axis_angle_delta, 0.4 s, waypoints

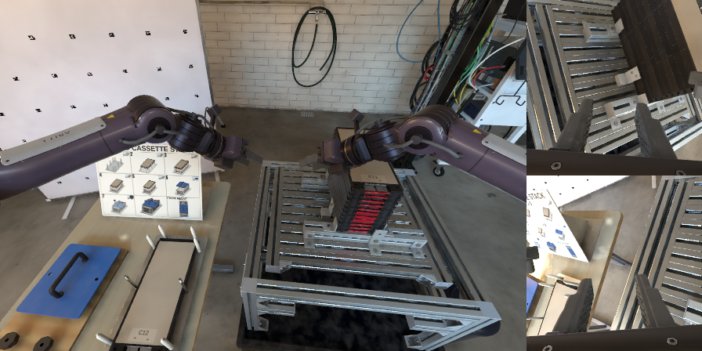R 630 -83 327, 42 61 -67, 38 -79 -47, 42. L 629 79 327, 43 -60 -67, -38 -80 47, 41. Base. Camera 140 6 722, 74 6 -67, 8 -100 0

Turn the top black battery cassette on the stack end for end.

right position: 0.0 0.0 0.0; gripper: 4.1
left position: 0.0 0.0 0.0
base: 3.0 -11.5 -0.3
